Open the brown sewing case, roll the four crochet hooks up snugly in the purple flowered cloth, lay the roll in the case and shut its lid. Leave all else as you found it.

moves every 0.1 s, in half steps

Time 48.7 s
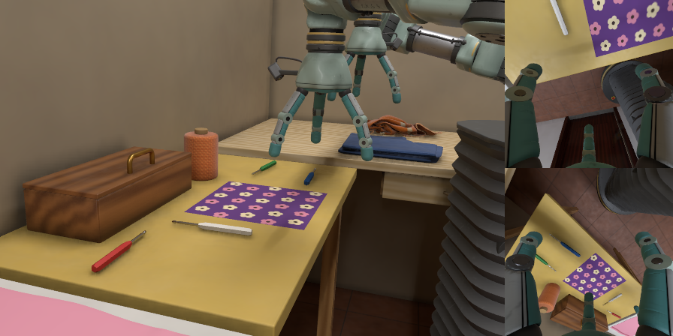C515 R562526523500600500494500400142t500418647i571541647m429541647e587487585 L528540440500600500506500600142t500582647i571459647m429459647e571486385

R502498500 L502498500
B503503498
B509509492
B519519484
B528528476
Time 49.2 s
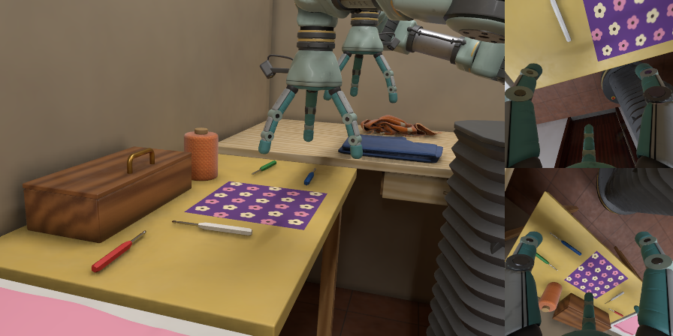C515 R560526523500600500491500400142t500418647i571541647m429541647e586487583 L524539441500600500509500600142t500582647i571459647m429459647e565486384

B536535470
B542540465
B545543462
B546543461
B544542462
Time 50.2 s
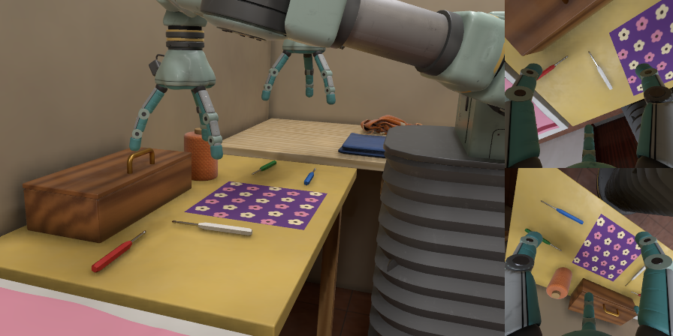C515 R527526513501600500469500405142t500418647i571541647m429541647e568487568 L473540442501600500531500595142t500582647i571459647m429459647e502486377

hold
hold
hold
hold
hold
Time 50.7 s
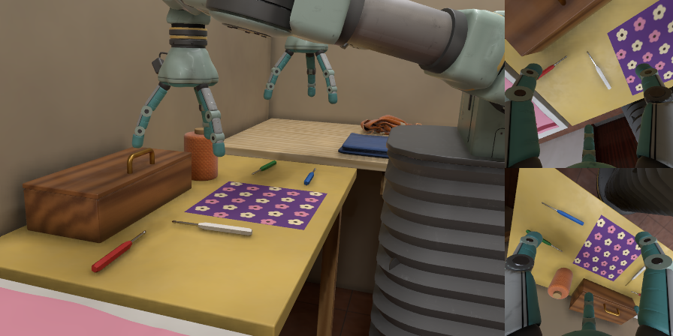C515 R528526514500600500469500405142t500418647i571541647m429541647e568487567 L474540442500600500532500595142t500582647i571459647m429459647e501486378

hold
hold
hold
hold
hold
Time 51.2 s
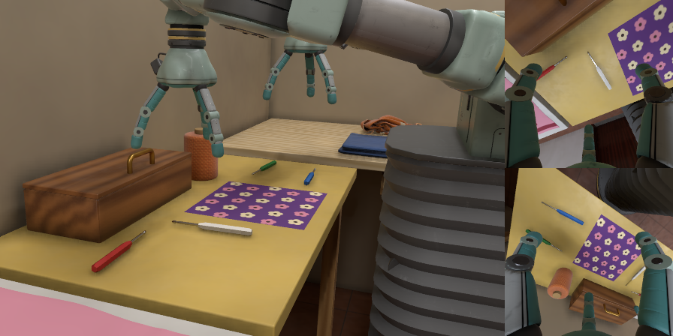C515 R528526514500600500469500405142t500418647i571541647m429541647e568487567 L474540442500600500532500595142t500582647i571459647m429459647e501486378

hold
R480502493506484506500t500506500i495497500m505497500 L494500506506486500500t500494500i495503500m505503500
R457506486514468509500t500512500i490494500m510494500 L487500515514470497500t500488500i489506500m511506500
R429510475523448517500i490494500m510494500 L477502523524452497500t500488500i490506500m510506500
R409514470529434521500t500509499i491495499m509495499 L469504527530438495500t500491500i491505500m509505500
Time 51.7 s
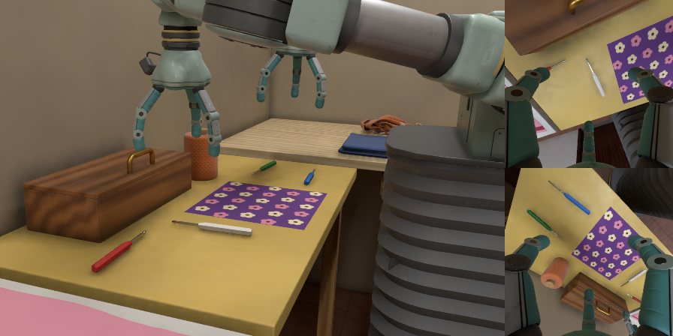C515 R519528511493599508488507401124t500429647i561535647m439535647e564485564 L471540445501600509514491599124t500570647i561465647m439465647e501489377

R396518467531424525500t500506500i491495500m509495500 L465506532534432494500t500494500i491506500m509506500
R392518467533420527500t500506500i490495500m510495500 L465506534536428494500t500495500i490506500m510506500
R392518467533420527500t500506500i490494500m510494500 L466506536536428494500t500495500i490506500m510506500
R394518469533420529500t500507500i490494500m510494500 L466504538536428496500t500494500i490505500m510505500
R394518469533420529500t500507500i490494500m510494500 L466504538536428494500t500493500i490505500m510505500
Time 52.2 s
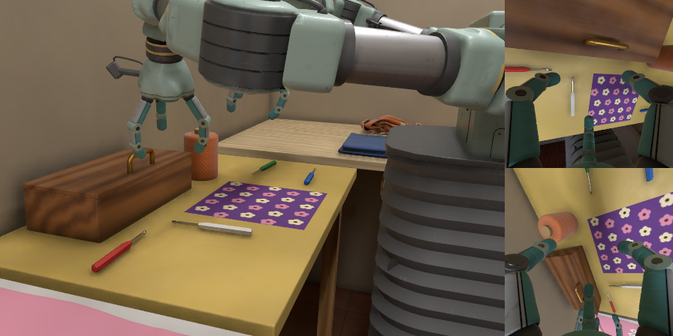C515 R495532505467592520540532414096t500439647i547527647m453527647e555481552 L463542453494594533463467587097t500561647i547473647m453473647e500500374

R393520471533420529500t500508500i490494500m510494500 L468504537536428494500t500492500i490506500m510506500
R393520471533420527500t500508500i490494500m510494500 L468504537536426494500t500491500i490506500m510506500
R393520473533420527500t500509500i490494500m510494500 L468506537536426494500t500491500i490506500m510506500
R399518473531424525500t500509500i489494500m511494500 L470504537534430494500t500491500i495503500m505503500
R407516476529430525500t500510500i489494500m511494500 L473504533532436497500t500491500i495503500m505503500
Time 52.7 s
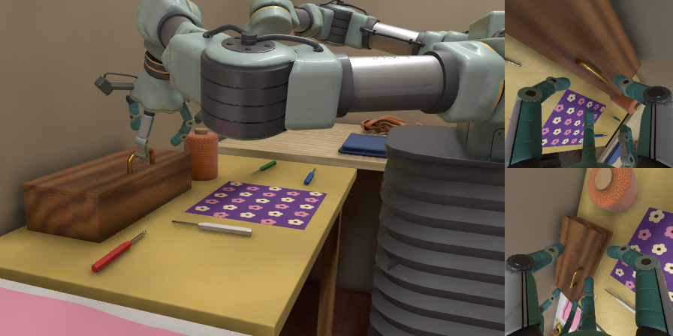C515 R472536499441580514569559458065t500452647i532519647m468519647e549486547 L455543462476585548425453546070t500548647i535480647m465480647e500511373

R433512483521448519500t500512500i495497500m505497500 L481502527524452497500t500488500i496502500m504502500
R459506490513466513500t500512500i495497500m505497500 L489500517516470499500t500499499i498501499m502501499
R482500497t500512500 L496498510508486500500t500492498i487507496m513507496
Rt500503499i494497498m506497498 Lt500496500i499501500m501501500
R500498500t500511496i483490493m517490493 Lt500491499i492505498m508505498
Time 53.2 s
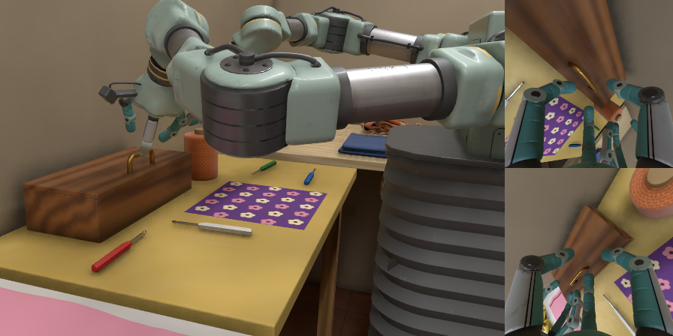C515 R464537497433574507571566477044t500467646i524514646m476514646e548491547 L452544465468580550418450527051t500538646i527484645m473484645e500516374

R502498500500500500500t500502499i497498499m503498499 Lt500483496i484509494m516509494
Rt500511497i490494496m510494496 Lt500499500i504498501m496498501
R504498500t500498502i509505503m491505503
Rt500499502
Ri509505503m491505503 Lt500504501
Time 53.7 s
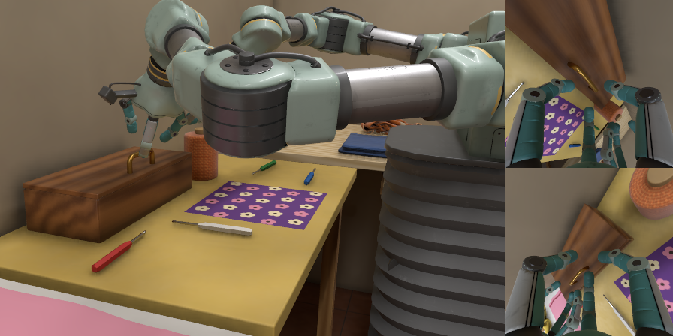C515 R464537496433574507571566477038t500471646i523513645m477513645e548491547 L452544465468580550418450527053t500535646i530483646m470483646e500516374

L504496500
L506494500
hold
hold
hold
R502498490500502500500 L496510506t500496500i496502500m504502500
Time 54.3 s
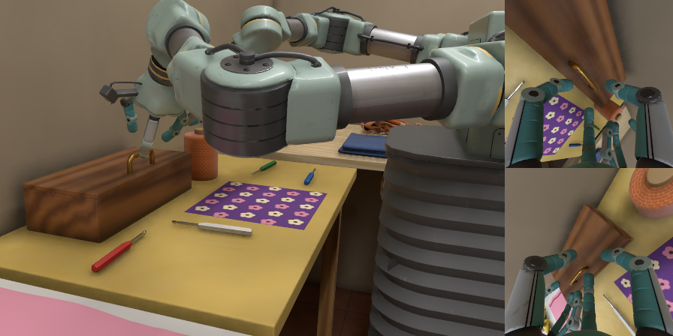C515 R464537497433574507571566477042t500471647i525514646m475514646e548491547 L452543465468580550418450527055t500536646i531482647m469482647e500516374

R501498482 L488524511t500489500i490506500m510506500
R501498482 L483540517t500489500i490506500m510506500
L481544517t500488500i489506500m511506500
L485540517500502500500t500488500i489506500m511506500
R502496500 L489532515t500488500i490506500m510506500
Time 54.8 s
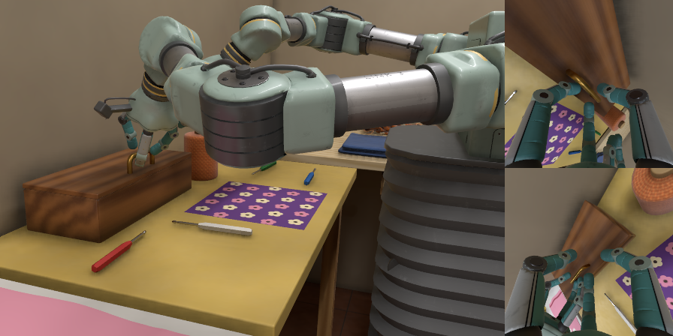C515 R464537494434574508571566477042t500471647i525514646m475514646e547491545 L449551467468580551418450528026t500521647i519489647m481489647e500520377

Lt500497499i495503498m505503498
L498506504t500498500i497502500m503502500
Lt500498499i497502498m503502498
Lt500494498i493504497m507504497
Lt500491496i489506494m511506494
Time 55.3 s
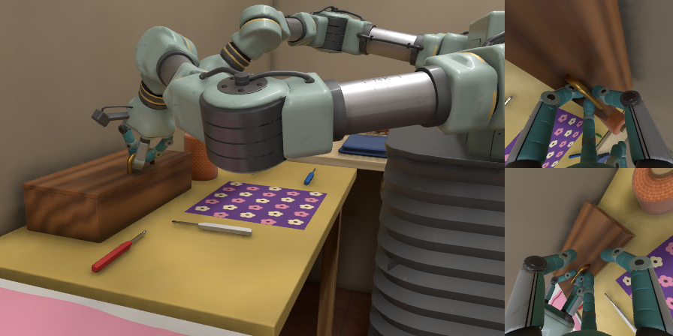C515 R463537494434574508571566477042t500471647i525514646m475514646e547491544 L448554468469580551418450528010t500514646i511494645m489493646e500521378

L502494500m510506495
L496480502
L490462504i496502498m505505497
L484448507
L478442509
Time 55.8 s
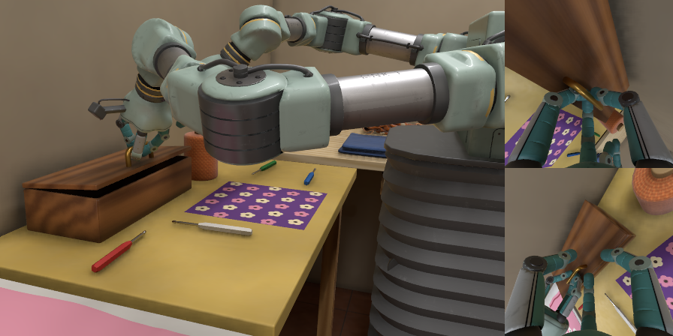C515 R463537494434574508571566477042t500471647i525514646m475514646e547491544 L446550469469580551418450528002t500511645i506497643m493494644e499518380

L474442509t500495498m504506497
R500498502 L470444511
R488506505 L470452511i496503498m505505497
R474516509 L474460511t500494497
R463524514 L482472507i498503499
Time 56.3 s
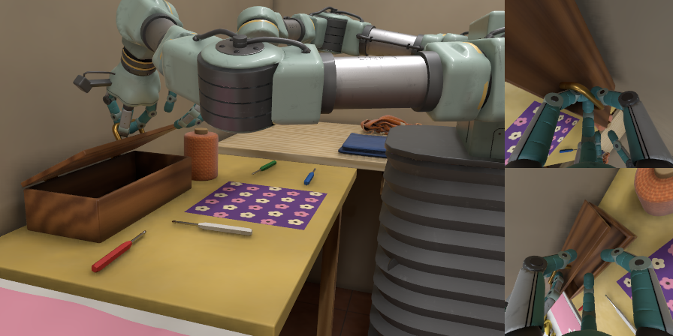C515 R462538495434574508571566477042t500471647i525514646m475514646e546492544 L440540471469581550418451528002t500512646i504496643m493495644e498511386

R457528518 Lt500494497i499503499m505504497
R461524516 Lt500495498i501502500m504503498
R468520511 Lt500496498i502502500m503503498
R480510507 Li503502501m502502499
Lt500497499i504502501m501502499
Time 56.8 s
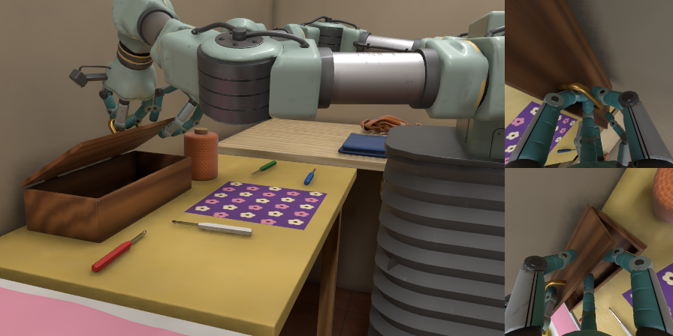C515 R453544497434575508571566477042t500471647i525514646m475514646e544497541 L438538472469581550418450528003t500512646i505496644m492494645e498510388

Lt500498499m500502500
Li505501501m500501500
Lt500499499i505500501m499501500
Li506499502m498501500
hold
Lt500497499i504501501m501502499
R504494498 Lt500495498i501504500m504504498
Lt500494498i498502499m505505497
hold
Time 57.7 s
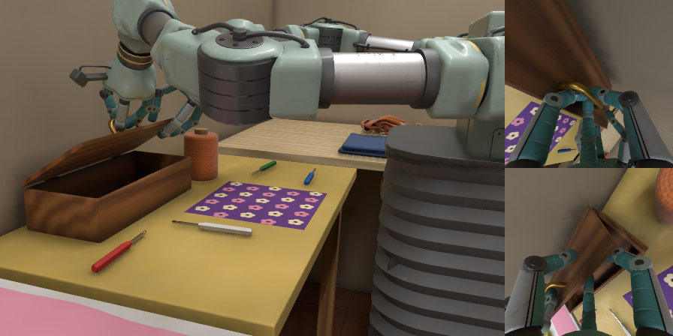C515 R453544498434574508571566477042t500471647i525514646m475514646e544497541 L438538472469580551418450528004t500513646i506495644m492494645e498510388

R504496500 Lt500495498i499502499m504503498
Lt500497499i501501500m502503499
Lt500498499i503501501m501502500
Lt500499499i503500501m500502500
R502496500 Li502500501m500501500
R500492500 L504496496t500499500i499500500m500500499
R498492500 L504494496t500501500i501499500m499499500
L506492494t500503500i503499500m498499500
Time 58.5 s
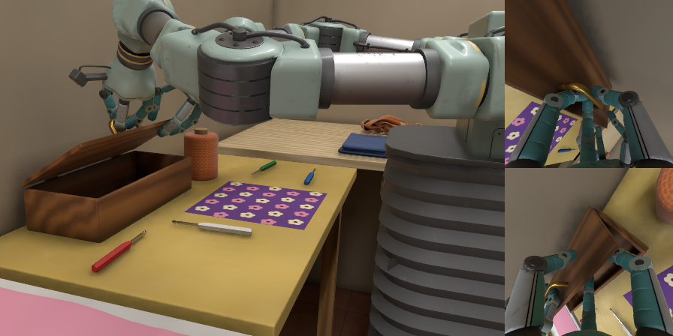C515 R453543498434574508571566477042t500471647i525514646m475514646e544497541 L438538472469580551418450528007t500514647i505494644m490492646e498510387

L510484490t500504500i504498500m497499500
L513472483t500508500i511496501m492497500
L527456473t500516499i520491501m486493500
L548436458t500512500i522491501m488494501e504480458
L576436447498500500500t500507500i514494501
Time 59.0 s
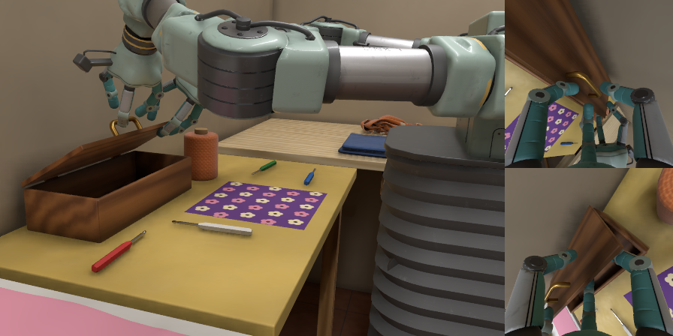C515 R453543498434574508571566477042t500471647i525514646m475515646e544496541 L443530466468580551418450528040t500529646i525485645m478486646e498507382

L601448441498500498500i504498501m496499500
R496486502 L597486432490498492500i498501501
R484470507m500499501 L570530415481494485500
R471450513 L531568398471492477500
R459440516 L501590390467490473500
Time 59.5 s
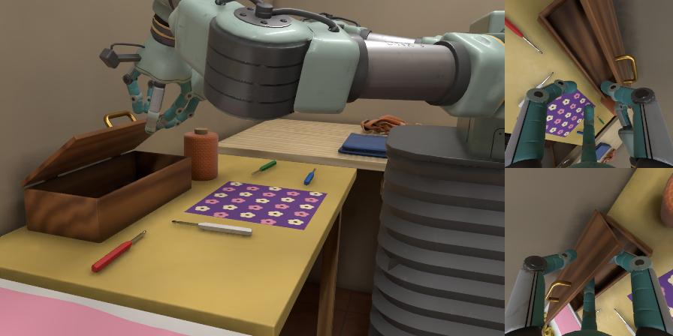C515 R449538499434574508571566477043t500471647i525515646m474516647e543495540 L458533449474588540413460530042t500529647i525485647m475486646e502505366

R447438520m501498500 L485598389465490472500
R439442523i500499501 L479602391463490472500
R441452523m501498499 L479602391463490474500
R447462522 L479602391463490474500
R457472518m500499499 L479594397465490476500
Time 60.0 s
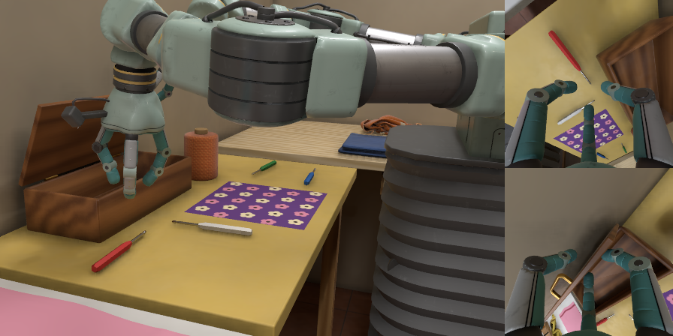C515 R437528503434575508572566477042t500471647i525516647m476514647e540491531 L453556424491599514406487530042t500529647i525485647m475486646e503506362

R463478516i500498500m500501500 L482580411469490479500
R474484511i500498499m499501500 L487558433477492485500
R486490509 L494536458486496491500
R510492500 L499518478492498494500
R540492490i500498499
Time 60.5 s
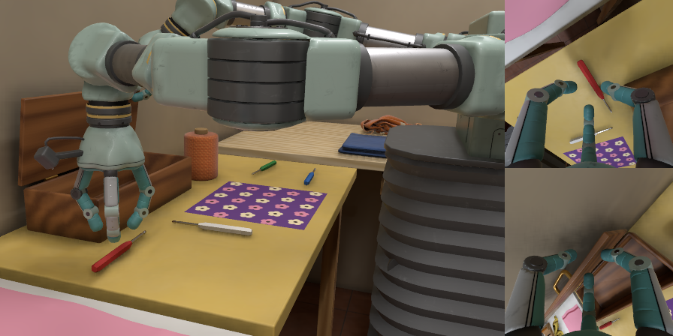C515 R433526504434574508571566477042t500471647i525514647m475514646e538491525 L451566412500600501404500527042t500529647i525485647m475486646e503508363

R575492485500502500500
R609496483500502496500i499500500
R630508500498502490500
R637526528495502482500i500501501
R637544554495504474500
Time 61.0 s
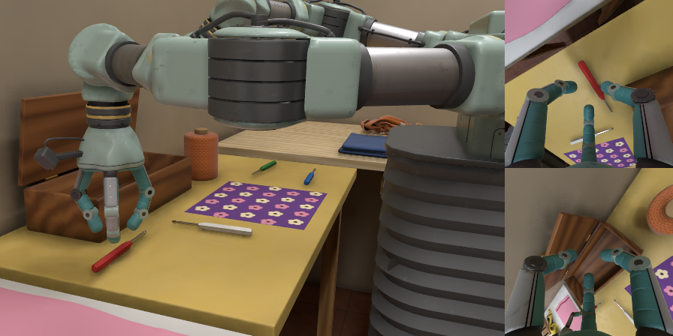C515 R456528504438578508575562475042t500471647i525514647m475514646e546486542 L451566412500600500404500527042t500529647i525485647m475486646e503508364

R633554570495506468500
R630558576494506466500
R628560580492506466500
R624564585492506466500
R618566591492506466500
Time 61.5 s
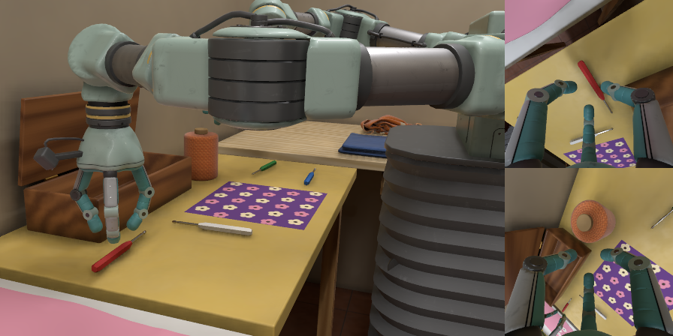C515 R483541521458590507585542469042t500471647i525514647m475514646e560488561 L451567412500600500404500527042t500529647i525485647m475486646e503508364

R606566597492506464500
R597570606492506462500
R587572612492506462500
R579572617494508462500
R569570615494508464500
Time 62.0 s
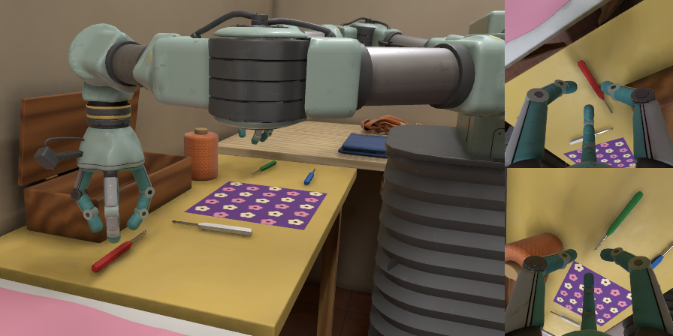C515 R503557544483599503591517463042t500471647i525514647m475514646e575495574 L451566412500600500404500527042t500529647i525485647m475486646e503508364

R563564607494506466500
R550552588495504472500
R537534560497504480500
R522518533
hold
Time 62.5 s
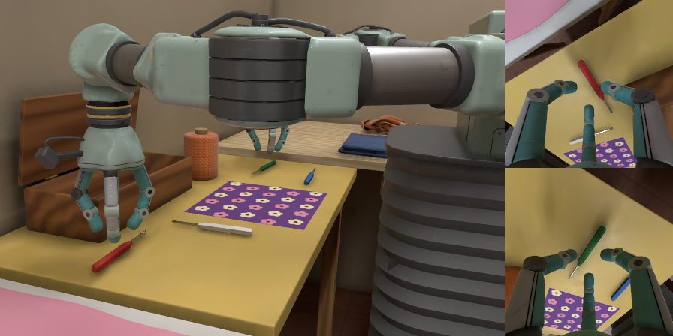C515 R511566559499600500592501460042t500471647i525514647m475514646e580498577 L451566412500600500404500527042t500529647i525485647m475486646e503508364

R504500504500500498500
hold
hold
hold
R504518498t500501500i498499500m501500500 L502518502i499500500
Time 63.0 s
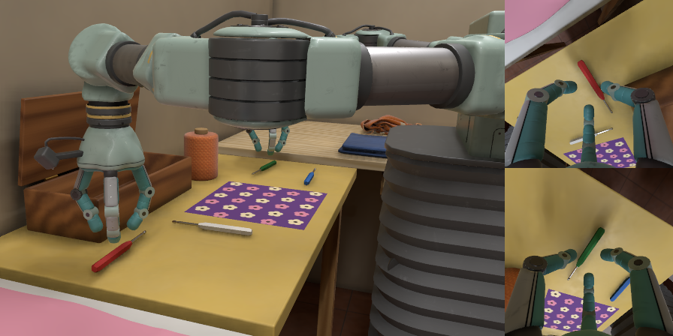C515 R512566559500600500592500460042t500471647i525514647m475514646e580498577 L451566412500600500404500527042t500529647i525485647m475486646e503508364

R508536498500502500500i499500500 L500538504500502500500t500496499i495503499m504502499
R510550498 L500552504500504500500t500499500i499500500m499500500
R508548498500504500500 L500550504t500497499i496503499m504502499
R506540498 L502538502t500501501i502499501m499499501
R504528498 L502526500
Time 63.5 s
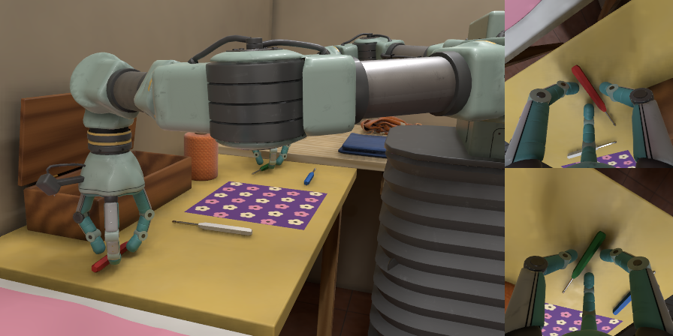C515 R513576559501600500591499459040t500472647i524514647m476514646e580503578 L450576413500600500404500529037t500527646i523487646m477487646e502513365

R504514498 L502514500
Li501499500
hold
Ri500501500
hold
Li501500500m499500500
Rt500508500i493496500m507496500 Lt500491500i493504500m507505500
R500498500t500512500i490495500m510494500 L504500500t500488500i490506500m510506500
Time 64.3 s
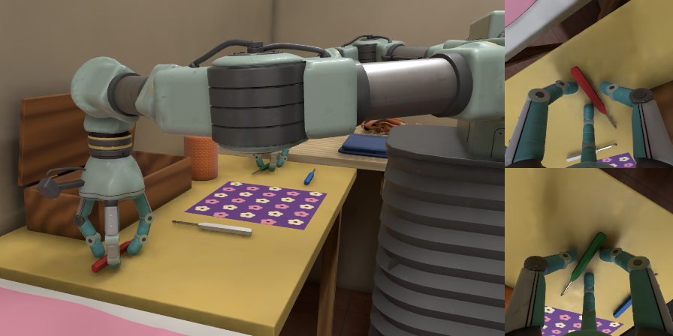C515 R513577558500600500591500459038t500473647i524513647m476514646e580505578 L450577413500600500404500529038t500527647i523486646m477486647e502514365

Rt500512500i490494500m510494500 L504498500t500487500i490506500m510506500
Rt500503500i495498500m505497500 Lt500497499i498502499m503502499
R502498498t500504498i494497497m505496497 Lt500494497i493504496m507504496
Rt500508496i489494494m510494494 Lt500491494i489507493m511507493
Rt500511495i487492493m512492493 Lt500489495i487508493m513508493
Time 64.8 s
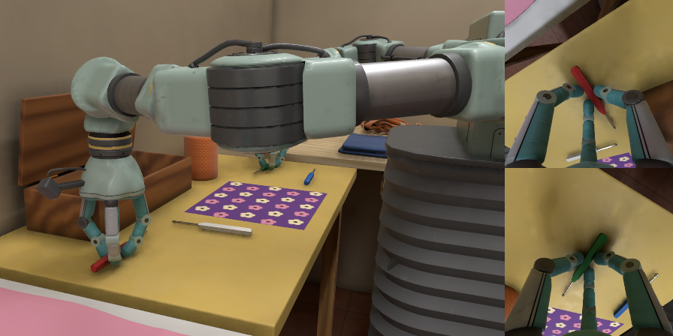C515 R513577559500600500591500459017t500483646i513509645m486509645e580504578 L450577413500600500404500529016t500517646i513491645m487491645e502514365

Li490507495
Rt500510495m509494495 L504484500
L506460502m506506496
R504484498 L519440513
R504462498m506494496 L542430534500502500500
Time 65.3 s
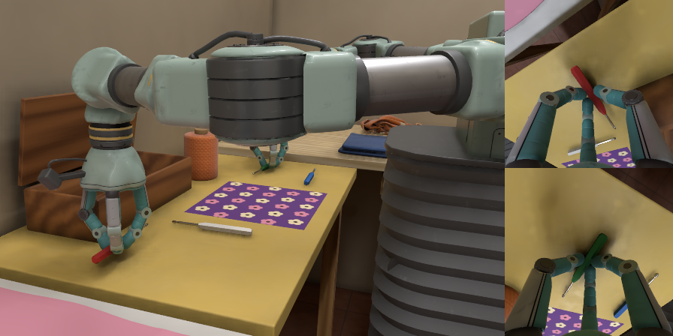C515 R513577558500600500591500459010t500483646i509508644m492507643e580504578 L451573414500600500404500529011t500517646i509493643m491493643e502511364

R515440483500498502500 L571442557
R530428463500496502500 L594462578
R553434436500494500500 L608482591
R572452413500492500500 L616494597
R587472396500492498500 L619498599e486522549
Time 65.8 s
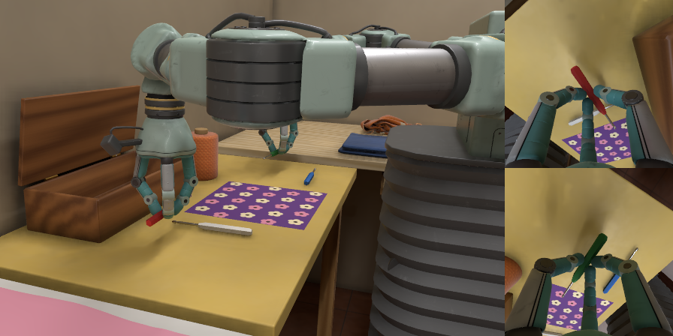C515 R520565549499600500592500461010t500483646i509508644m492507643e584498579 L470565430500600500405500530011t500517646i509493643m491493643e502509367

R595484388500490500500 L619498599500502500500
R591486390500490500500 L617498599
R582488400500490500500 L617498599
R565490421 L617498599
R546494446498496498500e486492491 L617498599
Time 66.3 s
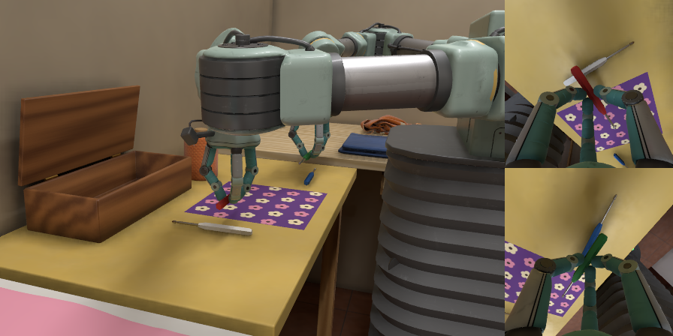C515 R537562528499600501595501468010t500483646i509508644m492507643e585497580 L494565451499600500405500531011t500517646i509493643m491493643e498512381

R527496471e492494494 L617498599
Re496494496 L619498599500502498500
L608504589
L592516576
L569528555
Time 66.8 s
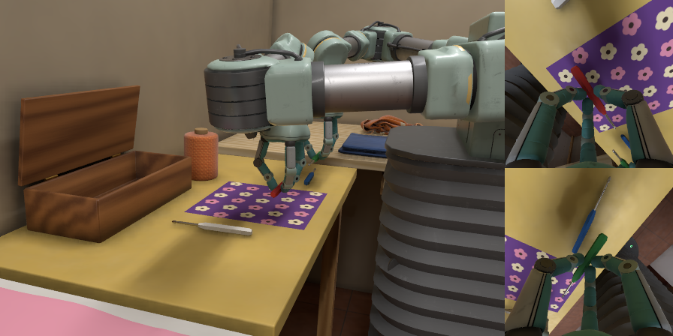C515 R541562525500600500595500468010t500483646i509508644m492507643e584496579 L517566471500600499405500531011t500517646i509493643m491493643e498516404

L546538534
L525542517
L512542505
L506534502
hold
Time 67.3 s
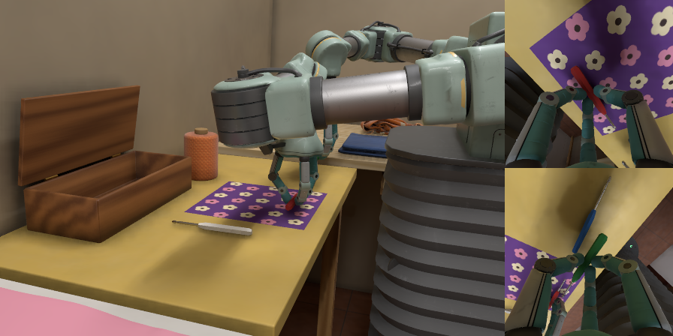C515 R541562524500600500595500468010t500483646i509508644m492507643e584496579 L523575476500600500405500531011t500517646i509493643m491493643e500523410

hold
L500500498
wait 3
R502498496
R500498494 L500498496
hold
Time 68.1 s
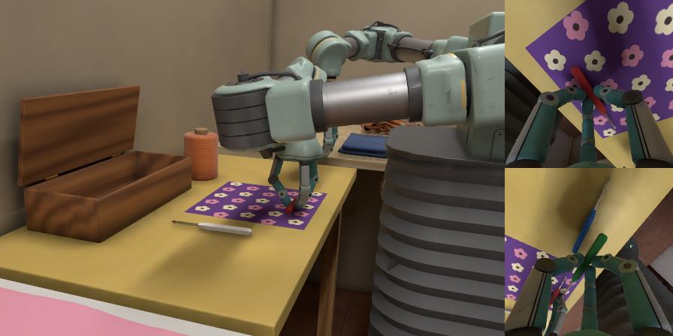C515 R541562524500600500595500468010t500483646i509508644m492507643e584496579 L523576476500600500405500531011t500517646i509493643m491493643e500524410

hold
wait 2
L500496498t500493496i497504497m503504497
L500494498t500503499i507498501m493498501
L498490498t500515500i518492503m482492503
R500496494 L496484498t500518501i521490504m479490504
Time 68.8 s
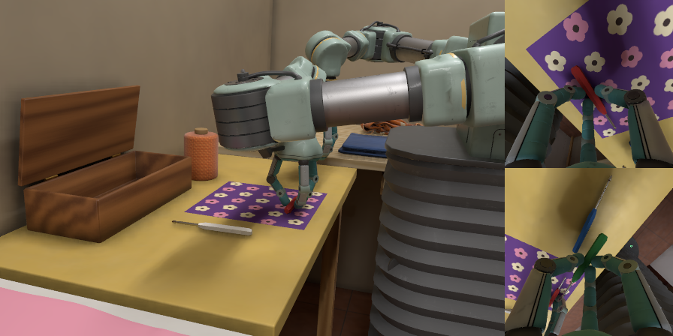C515 R540562524500600500595500468010t500483646i509508644m492507643e584496579 L523576476500600500405500531020t500521645i514491644m486491644e500523410

R491498476 L494464492500506500500t500516501i518491502m482491502
R476500453 L489446484500516500500t500508501i509495501m490495501
R454504420 L470442463500542500500m496498500
R437506391 L449454442502568500500e487446431
R426508371 L433472427502586500500e490456414
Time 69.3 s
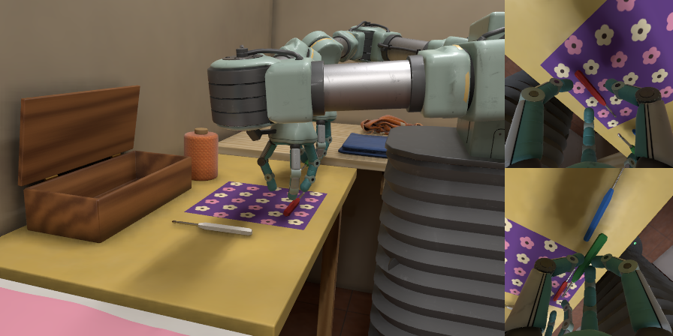C515 R534563513500600500595500468010t500483646i509508644m492507643e571497572 L518567471500600500413500550056t500537647i531482647m469482647e498515404

R426512365 L426486421500594500500t500499500
R434520379 L424496421500596500500
R448530402500502502500 L424500421500598500500
R465538434 L424500423500598500500
R478544459 L426498423500598500500
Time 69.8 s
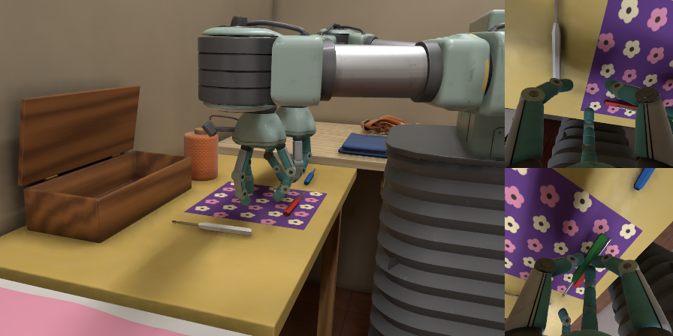C515 R520568490500600500595500468010t500483646i509508644m492507643e551500553 L502566455501600500465500594055t500536647i531482647m469482647e498506385

R491546480 L429498427500594502500
R496542490 L435498433500586500500
R500528496 L452498450500564500500
L468498467500542500500
L485498485500522502500
